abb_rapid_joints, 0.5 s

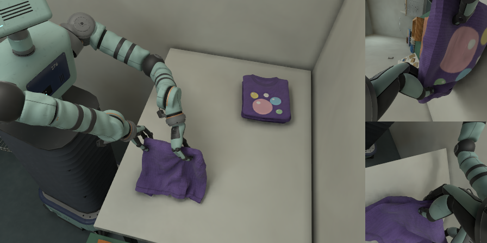R joints 138 40 -135 109 -35 6 107, 505 -24 134, 53 -7 -85, -20 96 -21, 5, tips 14 33 103, 18 49 104, 3 52 104. L joints 69 26 -37 83 69 -75 -15, 644 6 141, 57 9 -82, -21 98 -3, 4, tips 12 -31 104, 18 -48 106, 4 -48 105. Torso joints 223. Base. Camera 866 -495 1018, -27 55 -79, 90 44 0
T_ROB_R: MoveAbsJ [137.8,39.6,-135.1,109.0,-34.5,6.0,106.8], vmax, fine, tool0;
T_ROB_R: g_MoveTo 4.8;
T_ROB_R: Set_thumb [14.3,32.9,102.6];
T_ROB_R: Set_index [17.9,49.0,104.1];
T_ROB_R: Set_middle [3.3,51.5,103.5];
T_ROB_L: MoveAbsJ [69.4,25.8,-36.6,82.8,69.1,-74.9,-14.8], vmax, fine, tool0;
T_ROB_L: g_MoveTo 4.0;
T_ROB_L: Set_thumb [12.5,-31.3,103.7];
T_ROB_L: Set_index [18.5,-47.7,105.5];
T_ROB_L: Set_middle [3.8,-48.1,105.2];
Set_torso [223.0];
Set_base [0.0,0.0,0.0];

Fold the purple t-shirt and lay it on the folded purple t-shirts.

T_ROB_R: MoveAbsJ [139.6,31.1,-137.5,107.5,-31.2,2.4,110.6], vmax, fine, tool0;
T_ROB_R: g_MoveTo 0.1;
T_ROB_R: Set_thumb [13.9,42.5,99.0];
T_ROB_R: Set_index [17.1,42.1,101.9];
T_ROB_R: Set_middle [3.4,49.9,102.9];
T_ROB_L: MoveAbsJ [65.9,28.4,-35.8,85.0,70.4,-73.5,-16.7], vmax, fine, tool0;
T_ROB_L: g_MoveTo 0.0;
T_ROB_L: Set_thumb [14.3,-45.5,98.5];
T_ROB_L: Set_index [17.1,-35.8,100.6];
T_ROB_L: Set_middle [4.0,-42.4,102.6];
